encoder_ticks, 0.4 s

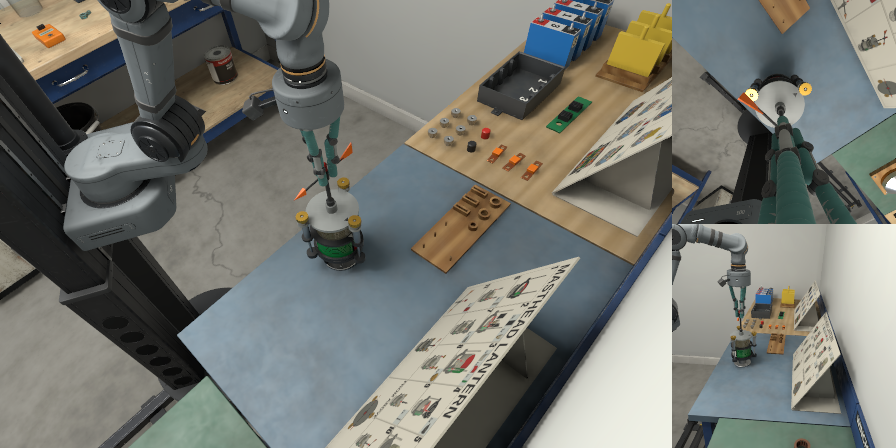R joints 10 24 9 97 -26 89 -93, 472 -202 1107, 0 0 -100, 55 -84 0, 15. Torso joints 775. Base. Camera 411 -763 1667, 7 62 -78, 96 -26 -12
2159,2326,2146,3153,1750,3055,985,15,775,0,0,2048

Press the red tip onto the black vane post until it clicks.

2155,2331,2148,3151,1750,3056,1009,0,776,0,0,2048
